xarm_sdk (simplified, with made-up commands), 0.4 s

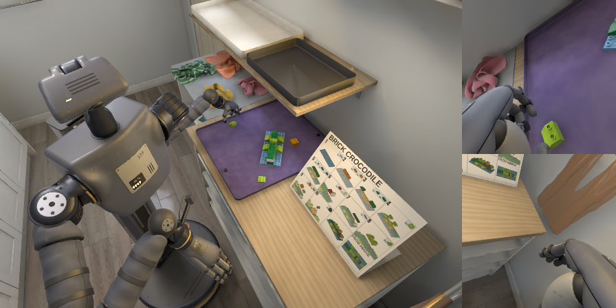R 419 -75 172, 0 0 -100, 99 15 0, 96, tips 15 -12 123, 21 106 124, 4 106 125, -13 107 122, -28 104 102. L 46 629 45, 0 0 -100, -28 -96 0, 25, tips 17 -19 106, 16 -75 108, 6 -43 74, -10 -40 66, -21 -39 60. Base. Camera 676 -265 976, -40 54 -74, 85 53 -7
right.set_servo_cartesian([419.0, -75.1, 172.5, 180.0, 0.2, 98.5])
right.set_gripper_position(850)
right.move_thumb(14.9, -12.0, 123.1)
right.move_index(21.1, 105.6, 124.2)
right.move_middle(3.9, 106.3, 125.3)
right.move_ring(-12.5, 106.7, 121.6)
right.move_little(-28.2, 104.4, 102.2)
left.set_servo_cartesian([45.9, 629.4, 45.1, 179.8, -0.2, -16.4])
left.set_gripper_position(224)
left.move_thumb(16.5, -18.7, 106.5)
left.move_index(16.5, -74.8, 107.8)
left.move_middle(6.4, -43.3, 73.8)
left.move_ring(-10.0, -40.5, 65.6)
left.move_little(-21.2, -38.7, 59.5)
base.move(0.0, 0.0, 0.0)

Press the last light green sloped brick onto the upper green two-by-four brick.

right.set_servo_cartesian([419.4, -74.9, 172.2, 180.0, 0.2, 98.5])
left.set_servo_cartesian([46.9, 629.4, 12.4, 179.8, -0.2, -15.7])
left.set_gripper_position(165)
left.move_thumb(16.5, -23.7, 106.5)
left.move_index(16.5, -69.8, 107.8)
left.move_ring(-10.1, -40.5, 65.4)
left.move_little(-20.8, -38.7, 59.5)
